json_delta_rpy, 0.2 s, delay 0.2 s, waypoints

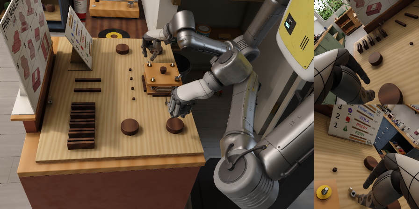R 515 -305 60, 6 -5 -100, 81 -58 8, 6, tips 16 34 135, 17 66 136, 6 47 80, -11 43 71. L 425 74 103, 8 2 -100, -97 -22 -8, 6, tips 16 -35 134, 17 -67 136, 7 -47 80, -11 -44 71. Base. Camera 581 695 735, -10 -72 -69, -99 2 11

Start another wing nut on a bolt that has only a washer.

{"right": {"position": {"x": 0.1, "y": 0.5, "z": -4.7}, "rotation": {"roll": 0.1, "pitch": 0.0, "yaw": -3.0}, "grip": 0.07, "thumb": {"thumb_x": -0.1, "thumb_y": -1.3, "thumb_z": -0.6}, "index": {"index_x": -0.1, "index_y": -0.1, "index_z": 0.0}, "middle": {"middle_x": 0.0, "middle_y": 0.2, "middle_z": 0.3}, "ring": {"ring_x": 0.0, "ring_y": 0.1, "ring_z": 0.0}}, "left": {"position": {"x": 0.0, "y": -0.2, "z": 0.0}, "rotation": {"roll": 0.0, "pitch": 0.0, "yaw": -0.2}, "thumb": {"thumb_x": 0.4, "thumb_y": 0.3, "thumb_z": 0.1}, "index": {"index_x": 0.0, "index_y": -0.4, "index_z": -0.7}, "middle": {"middle_x": 0.1, "middle_y": -0.4, "middle_z": -0.7}, "ring": {"ring_x": 0.0, "ring_y": -0.2, "ring_z": -0.3}}}
